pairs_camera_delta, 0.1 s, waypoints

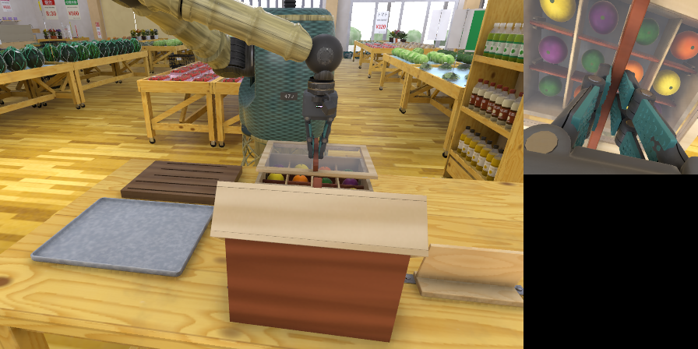R 141 -66 838, 0 91 42, -99 -7 14, 12. Base. Camera 423, 0 -91 -42

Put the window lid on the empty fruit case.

position x=-3 y=+1 z=+1 rotation rx=+0.2 ry=-0.1 rz=+0.3 grip=-12 | base forward=+0 left=+0 turn_left=+0.0
